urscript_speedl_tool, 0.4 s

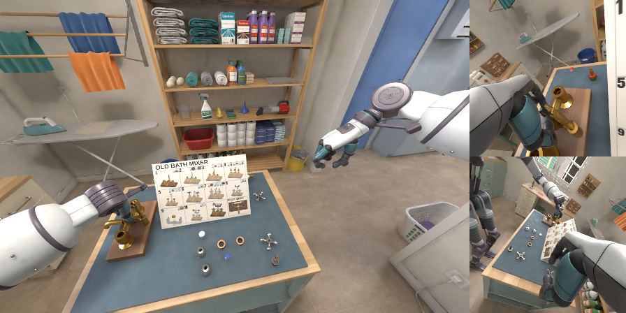R 329 359 428, 1 100 0, -100 1 -5, 14, tips 24 34 133, 26 82 135, 8 54 93. L -460 596 387, 0 100 -1, 80 -1 -60, 17, tips 24 -30 135, 27 -79 134, 9 -55 83. Base. Camera 705, 0 59 81, 100 0 0

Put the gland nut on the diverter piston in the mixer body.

speedl(in_tool([0.000, 0.000, 0.000, 0.00, 0.00, 0.00]), a=5) # right
rq_move(225) # right
set_thumb([0.000, 0.000, 0.000]) # right
set_index([0.000, 0.000, 0.000]) # right
set_middle([0.000, 0.000, 0.000]) # right
speedl(in_tool([0.003, 0.010, 0.003, -0.01, 0.00, 1.81]), a=5) # left
rq_move(251) # left
set_thumb([0.000, 0.000, 0.000]) # left
set_index([0.000, 0.000, 0.000]) # left
set_middle([0.000, 0.000, -0.006]) # left
set_base([0.000, 0.000, 0.003])
